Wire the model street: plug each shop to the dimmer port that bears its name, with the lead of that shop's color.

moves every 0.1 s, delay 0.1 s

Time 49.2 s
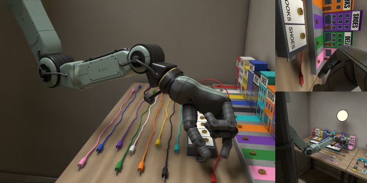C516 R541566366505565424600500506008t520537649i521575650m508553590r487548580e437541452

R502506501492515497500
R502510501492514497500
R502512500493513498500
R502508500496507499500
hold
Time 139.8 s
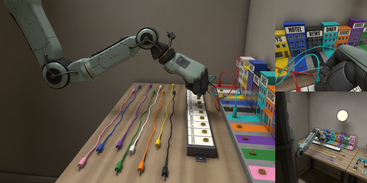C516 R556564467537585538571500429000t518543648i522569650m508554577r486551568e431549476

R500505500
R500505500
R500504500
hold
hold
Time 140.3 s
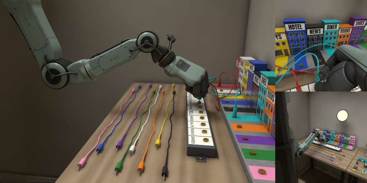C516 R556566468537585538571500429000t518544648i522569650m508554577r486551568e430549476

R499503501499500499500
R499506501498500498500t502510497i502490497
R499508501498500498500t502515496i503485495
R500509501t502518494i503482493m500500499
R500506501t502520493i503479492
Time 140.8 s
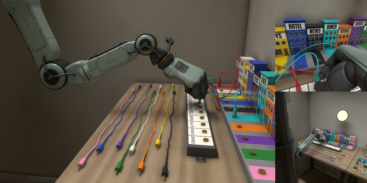C516 R556568468539585536571497429000t520544648i522568650m508554577r486551568e428550476

Rt502522491i503477490r500500499
Rt502525490i504474489
Rt503526489i505473488
Rt503525490
R500507500r500501500
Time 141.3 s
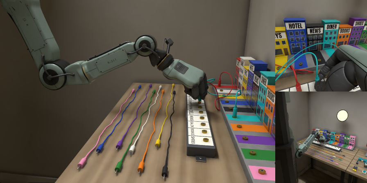C516 R556568468540585536571497429000t519546648i523568650m508554576r486551567e428550476

R499509500
R499513501
R499516501
R500513501
hold
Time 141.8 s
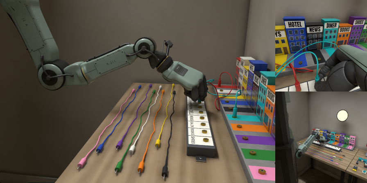C516 R555570467540584536571496429000t519546648i523568650m508554576r486552567e427550477

R502500505
R502496505
R502495506i504476489
Rt503493504i498504501m499499514r501496513
Rt503495504
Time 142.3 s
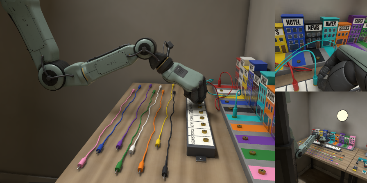C516 R555571467539585535570497429000t516554645i522564649m508554576r486552567e427550476

R502498504t504496503
R502499502i500499500
R501500500t504496501i500499500
R501501500t504492501i500503500
Rt504489501i500505500
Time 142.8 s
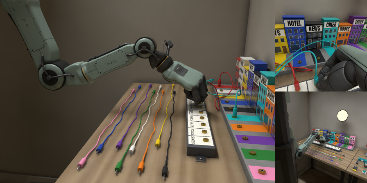C516 R555570467539585536571497429000t516549648i521569651m507553590r487548580e427550476

R501499501t503491500
R503494502t501494500i499503500
R505490504t500498500
R503492503
hold
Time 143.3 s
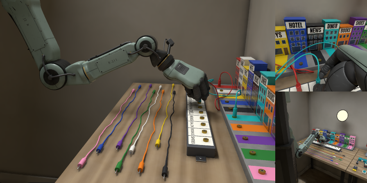C516 R556568468539585536571497430006t519538649i521573651m507553590r487548580e429550477

hold
R500500500
Ri500501500
Rt500499500i500502500
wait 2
Rt500499500
hold
R499498499
R495491494499500500500
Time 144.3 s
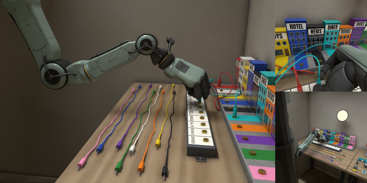C516 R556567468539585536571497429008t519536649i521575650m507553590r487548580e429550477

R489483487497500501500
R484475476491498504500
R481470465484495508500
R481474458480494510500
R482482454478494511500
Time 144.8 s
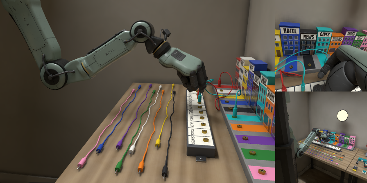C516 R549557457533591525573492433008t519536649i521575650m507553590r487548580e430549474

R483490453477494512500
R484495454477494512500
R484499456477494512500
R484501457477494511500
R485503457477494511500
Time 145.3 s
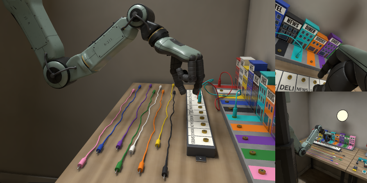C516 R538552431511598486583483447008t519536649i521575650m507553590r487548580e434547470

R484505457477494511500
R484507458477494511500
R484509457477494511500
R483511456477494511500
R482513453477494510500
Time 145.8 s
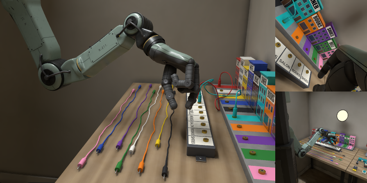C516 R528555405495584446592484466008t519536649i521575650m507553590r487548580e430548468

R481517451477494510500
R481523450478494510500
R483532458484496507500
R488536470491498504500
R494524485496498502500
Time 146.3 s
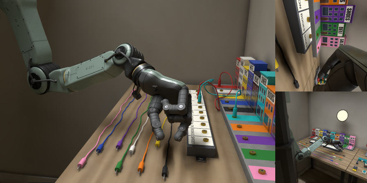C516 R518565377488556418598492480008t519536649i521575650m507553590r487548580e420551467

R498508496499499500500
hold
hold
R501512501
R501523501500499499500
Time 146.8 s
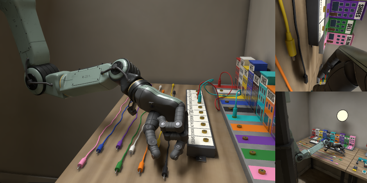C516 R516571373488553416598493482008t519536649i521575650m507553590r487548580e419552467

R501523501
R500518500
R500510500
hold
Rt504500500
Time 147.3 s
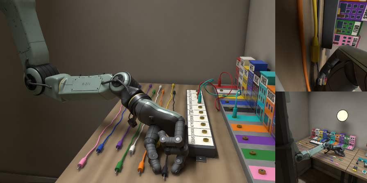C516 R517580374489552415598492483008t517537648i521575650m507553590r487548580e418552467

Ri500501499
Rt504502501i500497500
Rt503505500i500495500
hold
Rt503507500i501493500
Ri501492499
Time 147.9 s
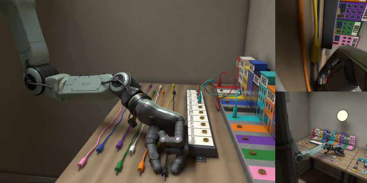C516 R517580374489552415598492483005t517539649i521574651m507553590r487548580e418552467

Rt502505500i501491499
Rt502506500i501490499
Rt502502500i501493499
Rt503508497i502490496m500500498r500500498
Rt503513495i503485494m501499496r500500496
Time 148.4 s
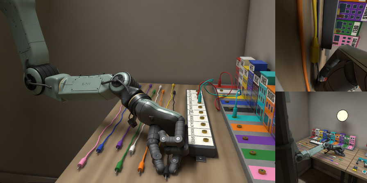C516 R517580374490552415598491483000t517543650i521570652m507553590r487548580e418552467

R499503500t503517494i503481492
R499495501t503515495m500500496r500500496
R500485502502501501500i503481493m500500496r500500496
R505468507506503497500t503512496i503484495m500500496
R509457514512505494500t502508498i502489497m500500496r500500497
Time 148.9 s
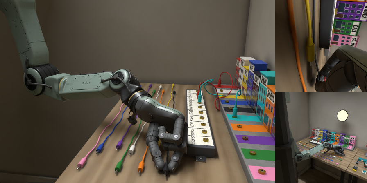C516 R517577374489553416598492482000t518545648i522568651m508552584r487548574e418552467

R517456526517506491500t502510497i502488496m500500496r500501497
R524459536520508489500t502512496i502486495m500500496r500501497
R527467541521509489500t502514496i502485495m500500497r500501497
R527475543521509489500t502516495i502484494m500501497r500501498
R527481542522509489500i503483494
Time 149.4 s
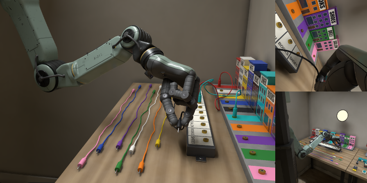C516 R527556390492578438593483466000t518544649i522568651m508552578r487549570e430548465

R526484541522509488500m500501498r499502499
R526487541522509488500t503516495
R525489541521508489500
R525490540521508489500
R525492541522509488500
